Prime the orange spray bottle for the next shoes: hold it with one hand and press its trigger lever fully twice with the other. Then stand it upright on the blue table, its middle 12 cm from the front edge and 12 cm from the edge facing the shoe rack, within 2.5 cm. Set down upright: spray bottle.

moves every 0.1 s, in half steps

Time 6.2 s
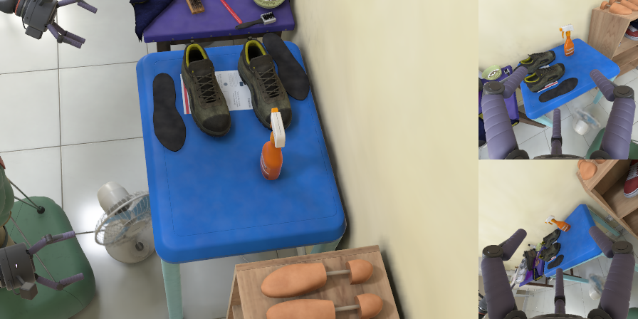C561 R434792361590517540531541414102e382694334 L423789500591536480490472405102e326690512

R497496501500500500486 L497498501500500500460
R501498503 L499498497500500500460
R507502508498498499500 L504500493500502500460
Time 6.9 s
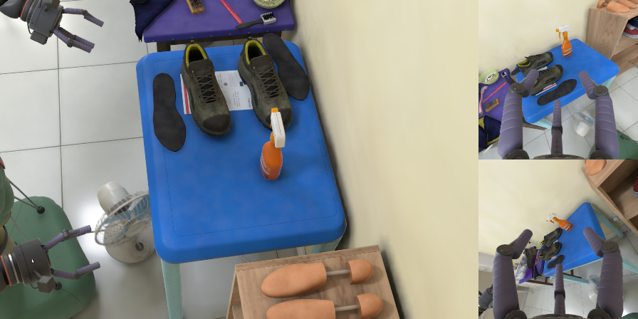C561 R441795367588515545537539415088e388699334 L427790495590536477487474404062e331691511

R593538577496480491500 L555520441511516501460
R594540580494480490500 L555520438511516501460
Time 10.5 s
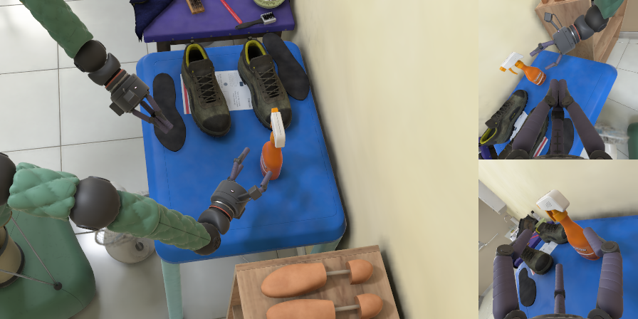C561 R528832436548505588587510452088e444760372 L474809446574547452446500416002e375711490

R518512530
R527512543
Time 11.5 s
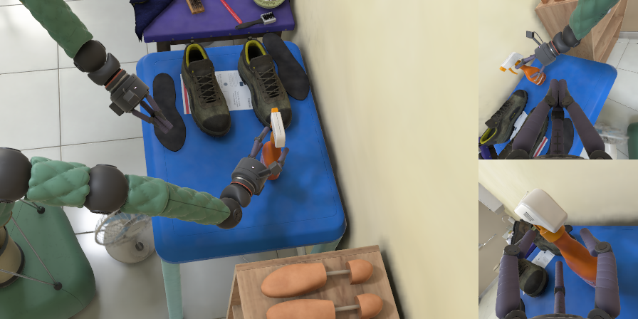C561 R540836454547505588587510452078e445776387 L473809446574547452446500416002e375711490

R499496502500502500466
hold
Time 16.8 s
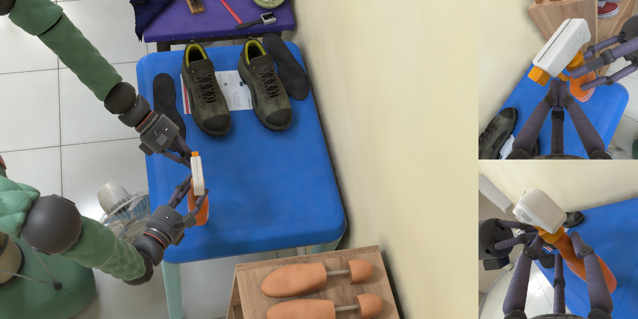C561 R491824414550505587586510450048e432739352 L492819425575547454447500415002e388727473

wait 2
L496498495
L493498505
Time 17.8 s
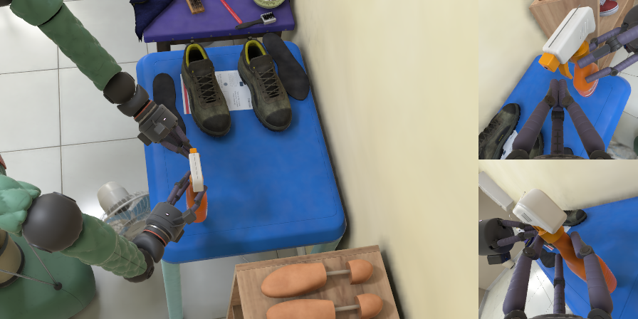C561 R490824416548505588587510452048e432739353 L491819432574547453446500416002e388726479

L500496482
L502496470
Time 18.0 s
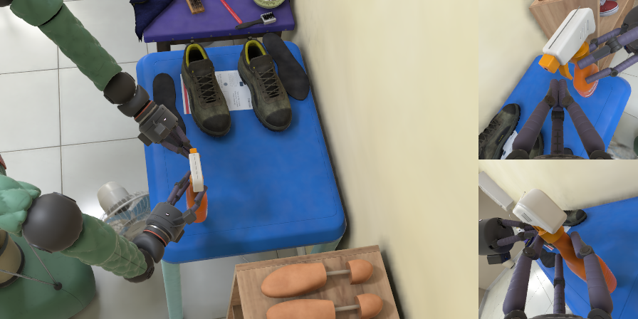C561 R490824416548505588587510452048e432739353 L491819431574547453446500416002e388726478

L502496461
L502496456
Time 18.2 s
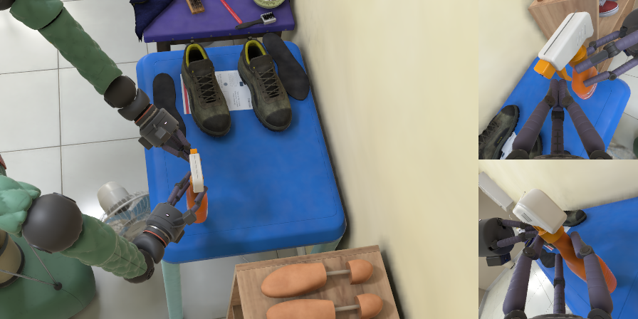C561 R491824416548505588587510452048e432739353 L492819428575547453447500415002e388727476

L501494462
L500494473
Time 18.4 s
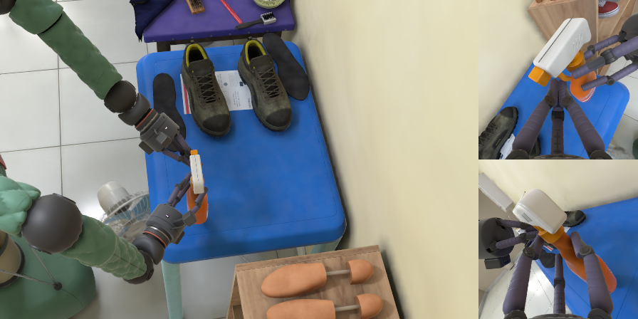C561 R491824415549505587587510451048e432739352 L492819426575547454447500415002e388727474

L498496478
hold
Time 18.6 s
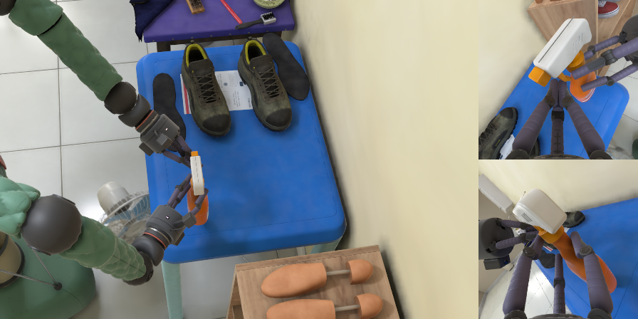C561 R491824414549504587586510450048e432739352 L493819425575548454448500415002e388727473

hold
hold
L495496493
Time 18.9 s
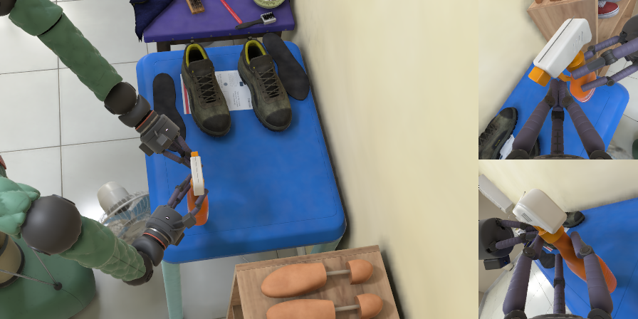C561 R491824414549504587586510450048e432739352 L493819425575548454448500415002e388727473

L492496503
L490498520
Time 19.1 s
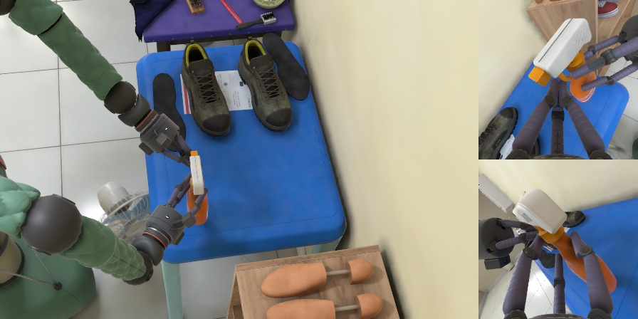C561 R491824415549505587587510451048e432739352 L492819426575547454447500415002e388727473

L488496536
L485494551
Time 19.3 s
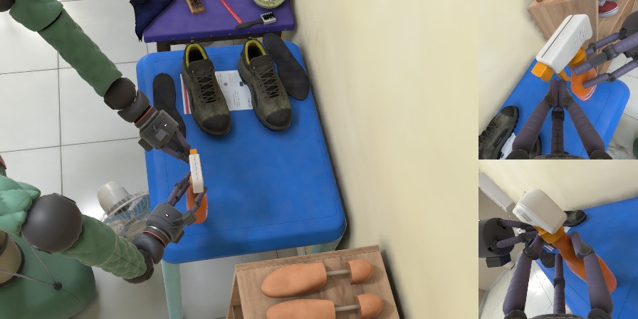C561 R490824415548505588587510452048e432739353 L491819429575547453447500415002e388727475

R497496505 L479490554
R496500503 L467482551
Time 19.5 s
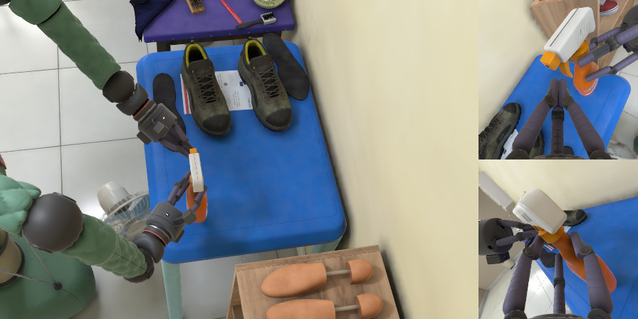C561 R490824416548505588587510452048e432739353 L490819433574547453446500416002e387726479

R497506501 L457474548
R496516500 L444464543
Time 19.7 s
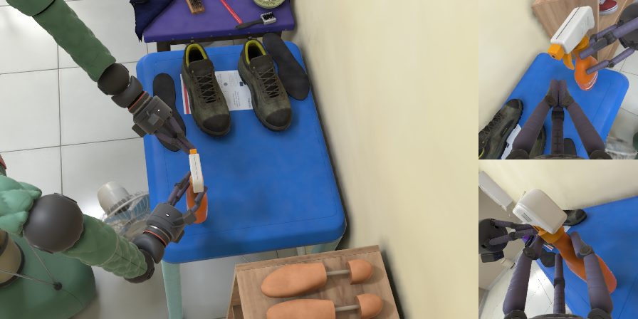C561 R490826416548505588587510452048e432739353 L486816438575547453446500416002e385723482

R496526500 L437458544500500500540
R497534501 L432456544500500500540
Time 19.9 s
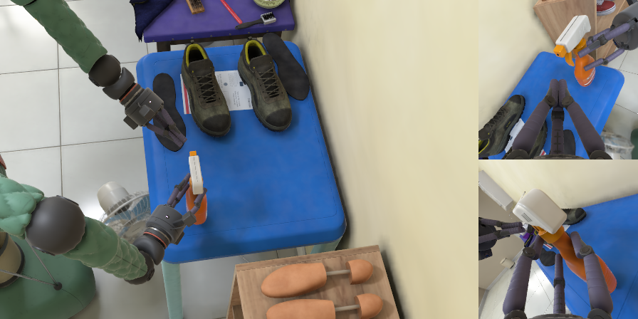C561 R490828416547505588587510452048e433742353 L481813441575547453447500415002e381719485

R498536499 L434456540500500500540e459446535
R497532501 L445464532500500500540
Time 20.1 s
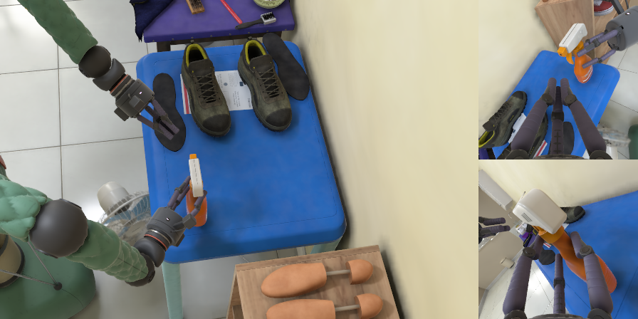C561 R490832416547505588587510452048e434745353 L475810445575547453447500415017e377714488

R498526499 L461472523500500500540
R497516501 L477484515500500500540
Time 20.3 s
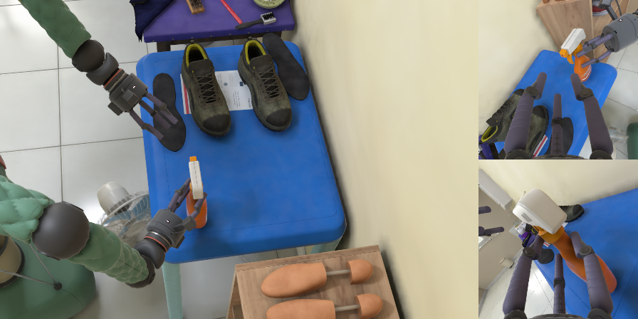C561 R490834416548505588587510452048e434748353 L473808446575547453447500415045e374711490

R498508499 L487490507500500500531
hold
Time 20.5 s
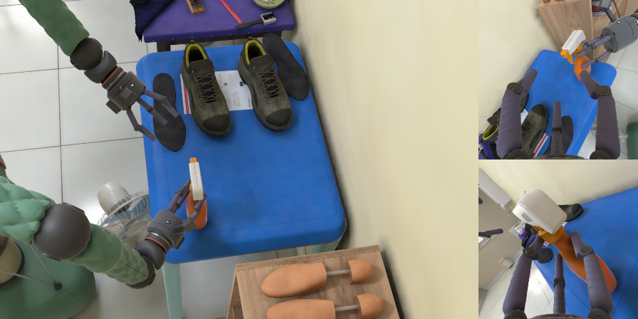C561 R490836416548505588587510452048e434749353 L472807447575547453447500415076e374710491

L496496500
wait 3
R497496501
hold
R497498501
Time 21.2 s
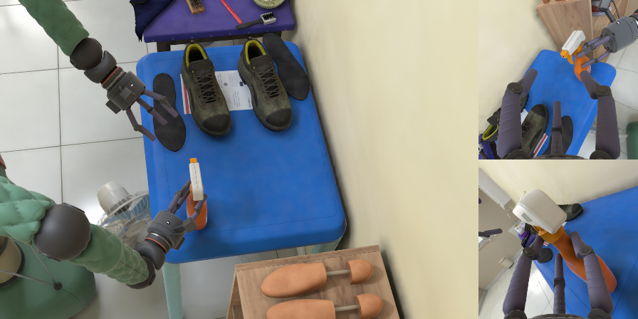C561 R490836416548505588587510452048e434750353 L472807447575547453447500415076e373710491

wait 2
R497498501500500500528
hold
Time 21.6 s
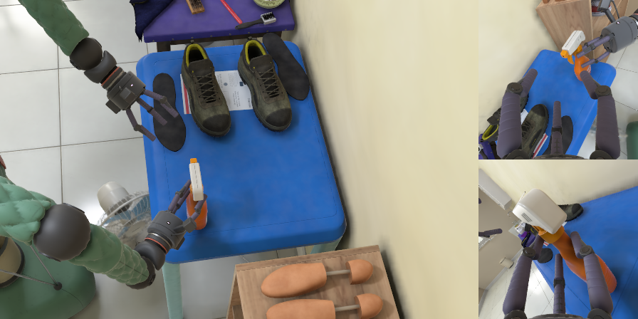C561 R490836416548505588587510452048e434750353 L472807447575547453447500415076e374710491

hold
hold
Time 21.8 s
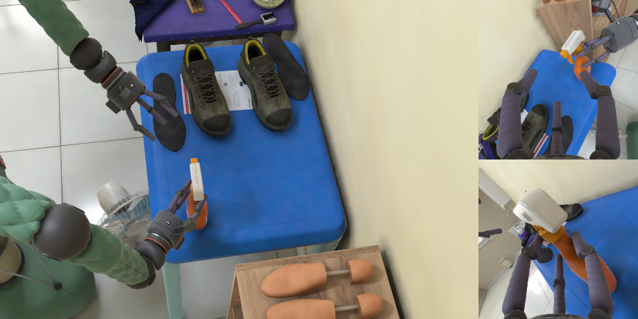C561 R490836416548505588587510452057e434750353 L472807447575547453447500415076e374710491

hold
hold
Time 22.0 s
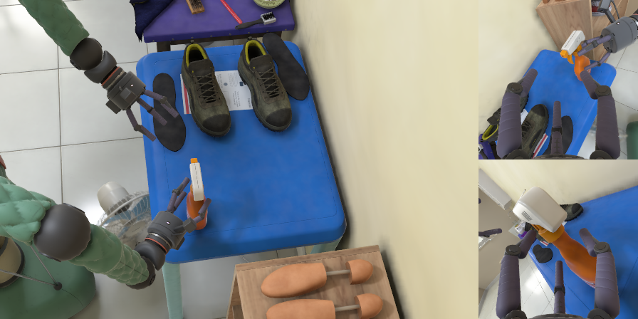C561 R490836416548505588587510452076e434750353 L472807447575547453447500415076e374710491

hold
hold
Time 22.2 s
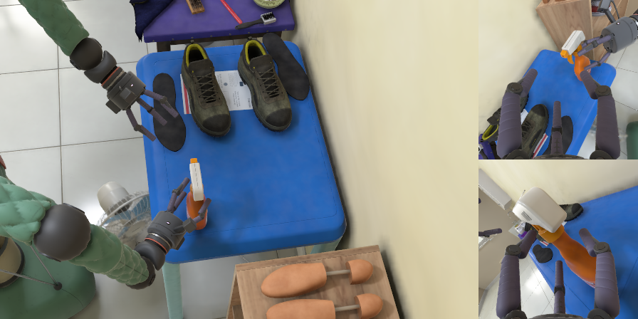C561 R490836416548505588587510452076e434750353 L472807447575547453447500415076e374710491

R496496503
R494496503
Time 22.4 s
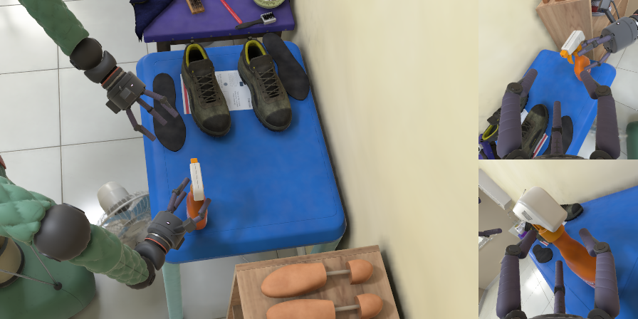C561 R490836416548505588587510452076e434750353 L472807447575547453447500415076e374710491

R492496503
R488494496
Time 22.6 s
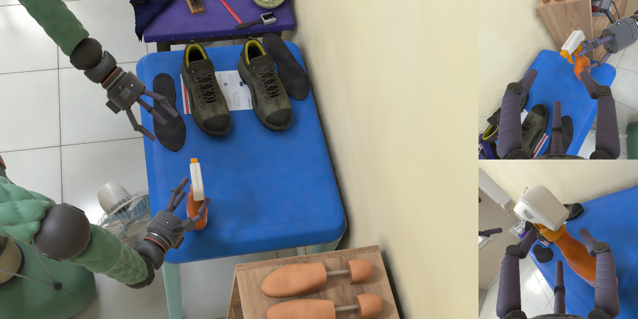C561 R490836416548505588587510452076e434750353 L472807447575547453447500415076e374710491

R486494488
R477492475
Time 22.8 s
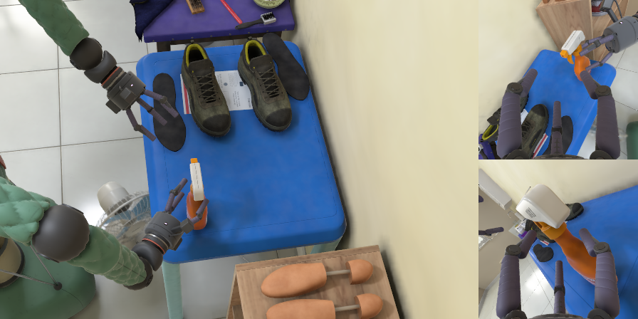C561 R489836415548505588587510452076e434750352 L472807447575547453447500415076e374710491

R470488462
R461486446
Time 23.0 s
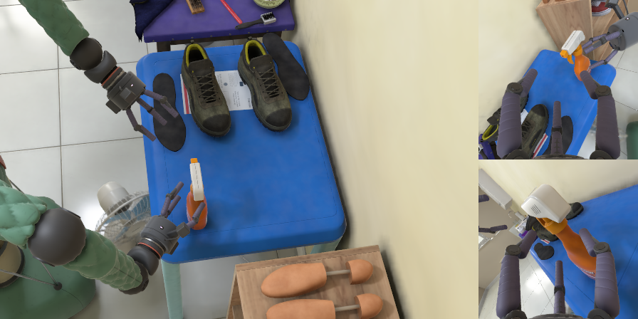C561 R486835411548505588587510452076e433749350 L472807447575547453447500415076e374710491

R454484436
R452484432
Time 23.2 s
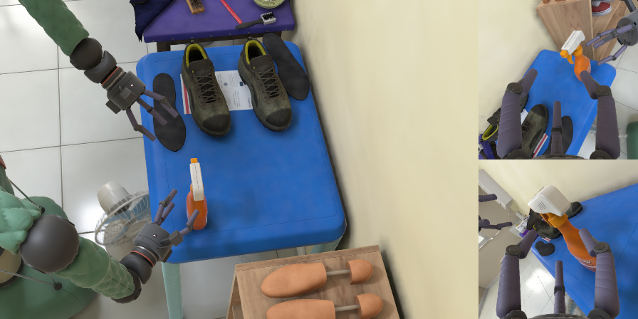C561 R482834406548505588587510452076e430747347 L472807447575547453447500415076e374710491

R454484433
R460486443
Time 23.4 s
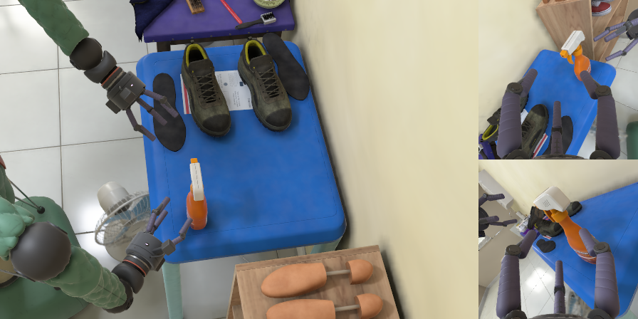C561 R479834401548505588587510452076e428746342 L472807447575547453447500415076e374710491

R467488456
R477490470
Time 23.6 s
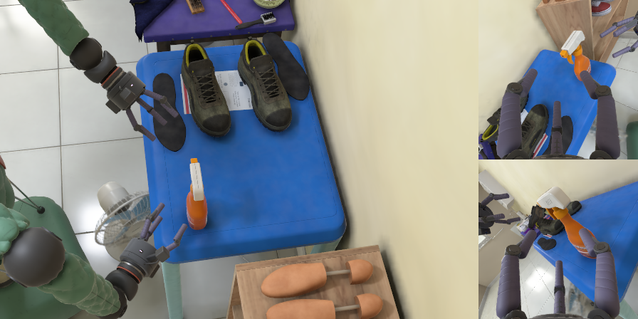C561 R476833396548505588587510452076e426745340 L472807447575547453447500415076e374710491

R486494484
R492496494
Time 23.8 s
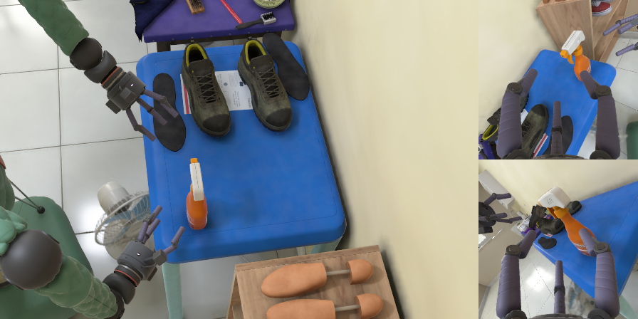C561 R475832395548505588587510452076e425744338 L472807447575547453447500415076e374710491

R496496498
hold
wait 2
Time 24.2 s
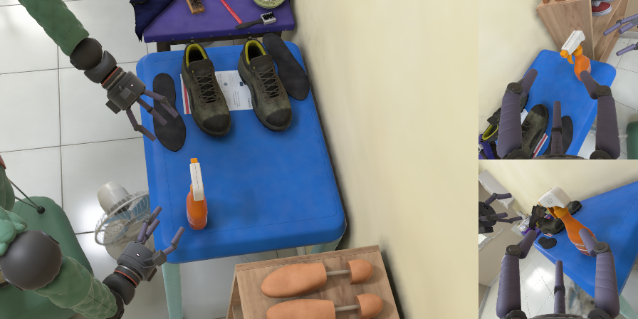C561 R475832394548505588587510452076e425744338 L472807447575547453447500415076e374710491

hold
R497498501
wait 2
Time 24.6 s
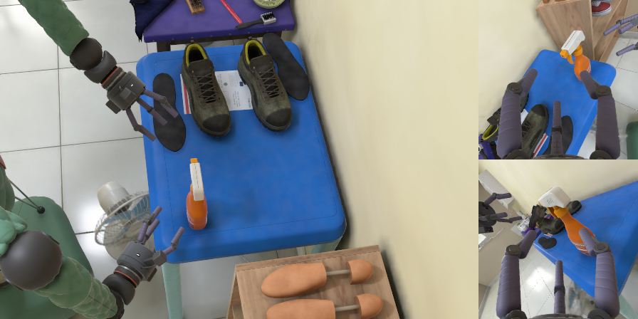C561 R475833394548505588587510452076e425744338 L472807447575547453447500415076e374710491

hold
hold
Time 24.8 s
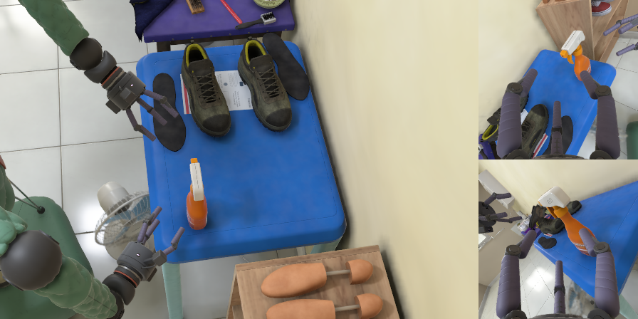C561 R475833394548505588587510452076e425744338 L472807447575547453447500415076e374710491

hold
hold
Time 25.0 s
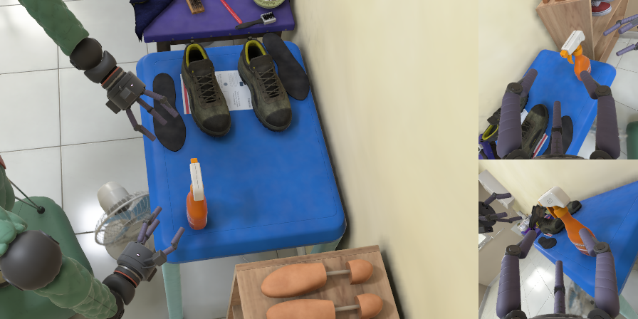C561 R475833394548505588587510452076e425744338 L472807447575547453447500415076e374710491

hold
hold
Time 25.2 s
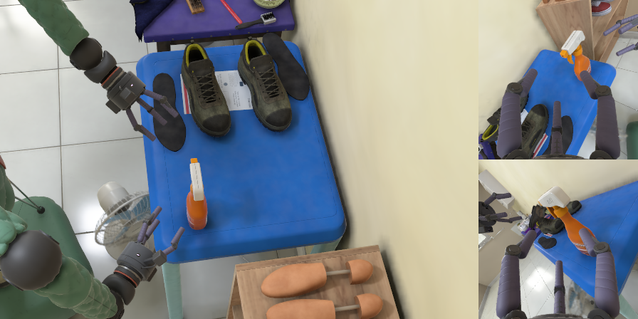C561 R475833394548505588587510452076e425744338 L472807447575547453447500415076e374710491

done
